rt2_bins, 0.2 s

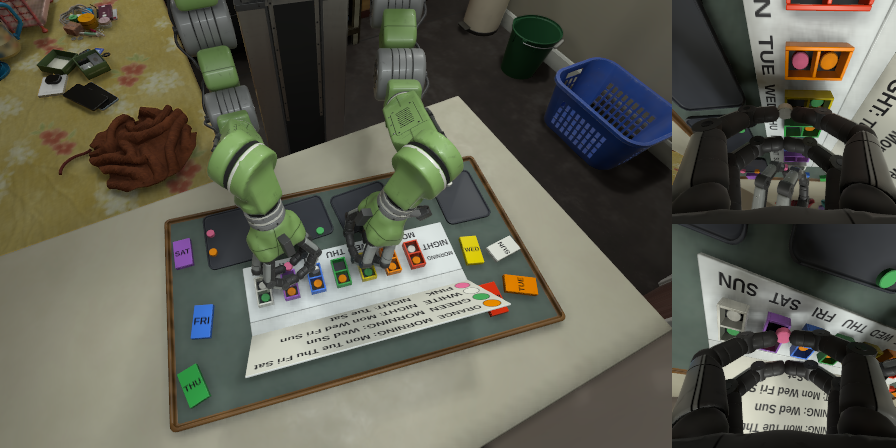R 560 -125 49, 30 13 -95, -40 92 0, 11, tips 18 -13 131, 18 13 131, -18 7 130, -18 -6 130. L 538 5 49, -1 -33 -94, 100 1 -2, 11, tips 18 14 131, 18 -13 131, -18 -7 130, -18 6 130. Base. Camera 810 -107 666, -48 12 -87, 23 97 0

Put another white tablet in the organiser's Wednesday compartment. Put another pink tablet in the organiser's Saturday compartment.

0 137 125 122 129 127 127 255 128 129 128 128 128 128 128 127 127 128 129 127 137 121 122 126 129 131 255 128 128 128 128 130 127 128 128 128 128 127 127 128 128 128
